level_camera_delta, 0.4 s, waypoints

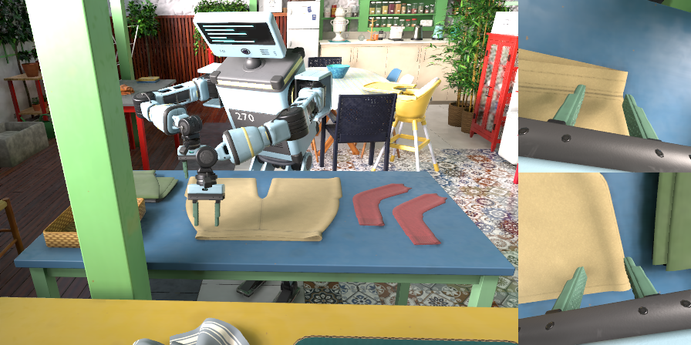R -271 618 1477, 0 100 -1, -100 0 0, 55. L -177 625 1102, -2 94 -34, -100 0 6, 55. Base. Camera 663, -1 38 92, 100 2 0

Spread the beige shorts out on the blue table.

R499530500 L500512495500499499500 B500500500
